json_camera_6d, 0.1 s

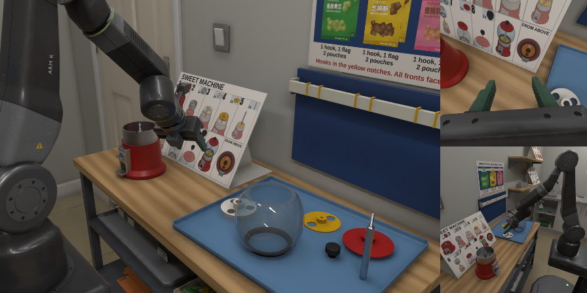R -77 -3 1080, 27 45 85, 94 7 -34, 60. Base. Camera 560, 0 -93 -37
{"arm": {"position": [-0.077, -0.003, 1.080], "rotation": [0.216, -0.888, 0.405, 0.939, 0.074, -0.337], "gripper": 0.060}, "base": [0.000, 0.000, 0.000]}

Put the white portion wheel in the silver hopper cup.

{"arm": {"position": [-0.062, 0.011, 1.065], "rotation": [0.334, -0.875, 0.351, 0.873, 0.146, -0.466], "gripper": 0.060}, "base": [0.000, 0.000, 0.000]}
